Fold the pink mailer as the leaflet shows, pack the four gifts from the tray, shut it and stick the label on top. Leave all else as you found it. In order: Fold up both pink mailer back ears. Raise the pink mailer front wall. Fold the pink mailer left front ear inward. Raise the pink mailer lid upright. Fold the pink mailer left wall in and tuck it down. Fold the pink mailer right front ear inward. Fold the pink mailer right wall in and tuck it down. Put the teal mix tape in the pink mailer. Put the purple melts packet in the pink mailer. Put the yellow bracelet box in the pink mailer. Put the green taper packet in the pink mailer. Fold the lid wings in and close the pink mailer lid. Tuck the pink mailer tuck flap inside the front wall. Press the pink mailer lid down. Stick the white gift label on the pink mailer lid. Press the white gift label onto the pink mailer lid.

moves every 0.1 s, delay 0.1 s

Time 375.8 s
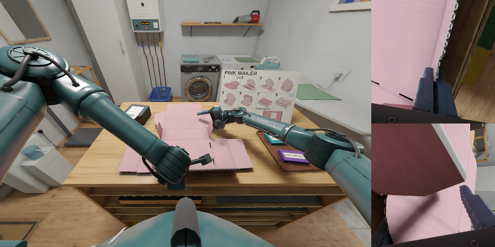C540 R525611388422545544461411523071e597567298 L498611309500590544501544410002e437522306 E500540

L500508498
hold
L499502499
R500500500
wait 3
R501500501
hold
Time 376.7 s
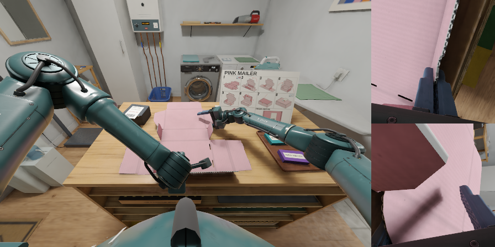C540 R525611388422545544461411522071e597567298 L498614309499590545501545410002e438525307 E500540

hold
hold
L499501500499500500540
L499500502498500500540
L500499505495500500540
L501499507492501500540
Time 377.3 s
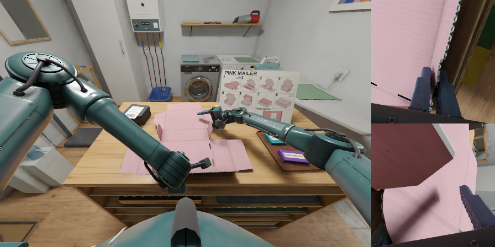C540 R526611388422545544461411522071e597567298 L498614309499590543501543410013e438525307 E500540

L501500508491501499540
L500500509490500499540
L500500508490500500540
L500500508491500500540
L501500508491500500540
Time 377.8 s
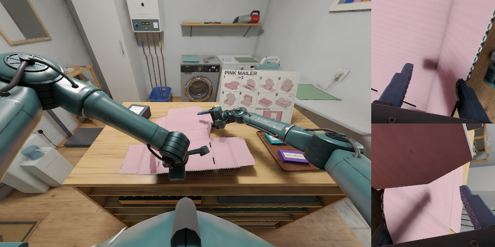C540 R526611388422545544460411522071e597567298 L498614314500597526500526403062e431525306 E500540

L500500508490500500540
L500500508490500500534
L500501508491500500500
L500506505491500500500
L500511502491500500500
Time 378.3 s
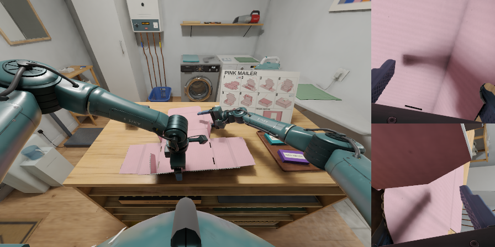C540 R526611389422545544460411522071e597567298 L498614318500600510500510400103e430528306 E500540

L500512500491500499500
L500512500492500499500
L500512501495500500500
R499498499501500500500 L500512500
R499493496508498500500 L500514500e504503501
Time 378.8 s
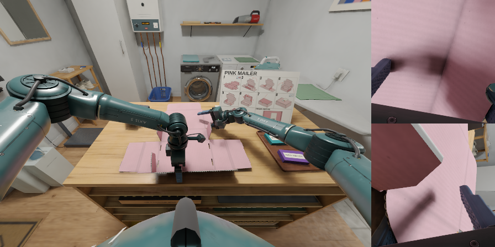C540 R526611388422545544460411522071e597567298 L498620318500600494501494400110e430535308 E500540

R499487492516495500500 L500515499e504504501
R499484490519494500500 L500512498e502506501
R498485489520494500500 Le500508501
R498486485523492500500
R499486480526490500500
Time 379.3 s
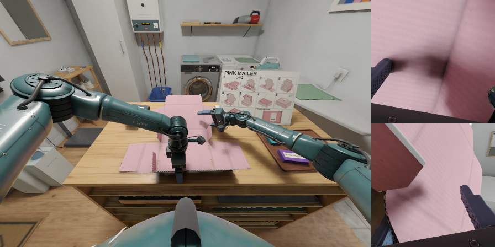C540 R525604384419532549460409493071e603572292 L498622319500600498501498400109e431535308 E500540

R499486478527490500500
R499486479527490500500
R499490480524490499500
R500494482521490499500
R500496483519490499500
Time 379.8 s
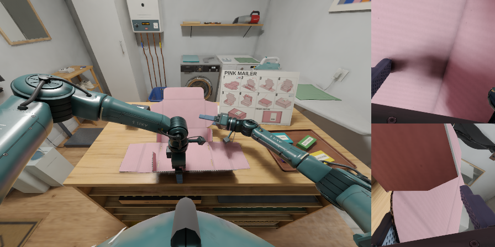C540 R525597373410509543465426443071e605585282 L498622319500600498501498400109e431535308 E500540

R501497483518491498500
R501497482518491498500
R501497483519491498500
R502499485519490498500
R502500486518489497500
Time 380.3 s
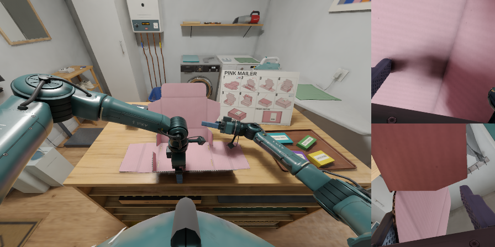C540 R525594363404499528476455414071e604590278 L498622319500600498501498400109e431535308 E500540

R502501487519488496500
R502501487519488496500
R502501487519488496500
R502501488518489497500
R501501494511493498500
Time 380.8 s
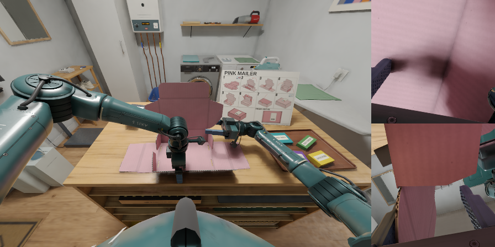C540 R527594355400499506495490401071e602590280 L498622319500600498501498400109e431535308 E500540

hold
hold
R499501502499499500460
R497501503500499500460
R496501504500499500460
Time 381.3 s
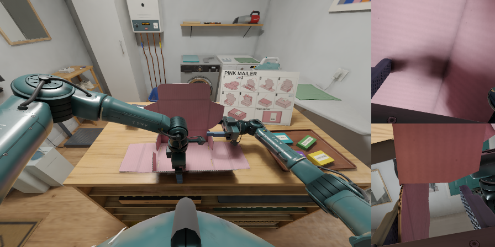C540 R527594354400500499501500400066e601589282 L498622319500600498501498400109e431535308 E500540

R496502504499499500460
R497502504499499500460
R498502504500499500461
hold
hold
